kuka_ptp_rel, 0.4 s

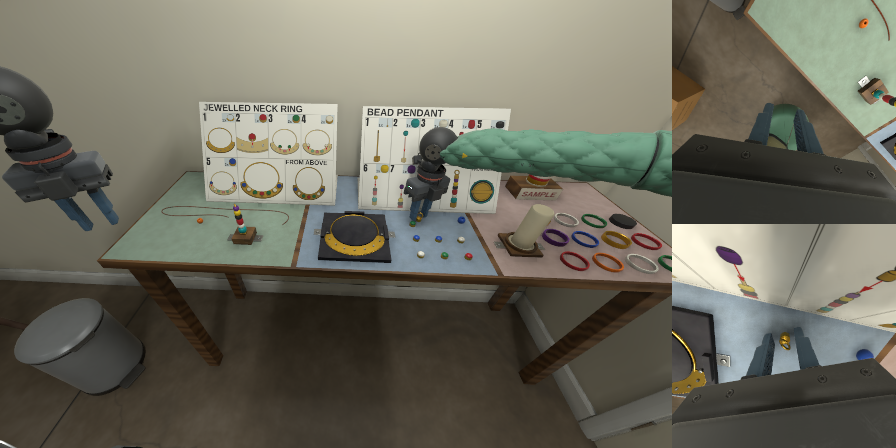R joints 97 43 -104 107 -87 80 -147, 749 -161 22, 0 1 -100, 50 -87 -1, 29. L joints -15 80 38 135 99 -112 76, 451 501 180, 0 0 -100, 55 -83 0, 30. Torso joints 502. Head 7 41. Camera 141 13 489, 75 9 -66, 12 -99 0

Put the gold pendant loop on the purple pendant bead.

R: PTP_REL {A1 0.01, A2 0.03, A3 0.01, A4 0.06, A5 0.04, A6 0.00, A7 0.02}
R: GRIP(8.0)
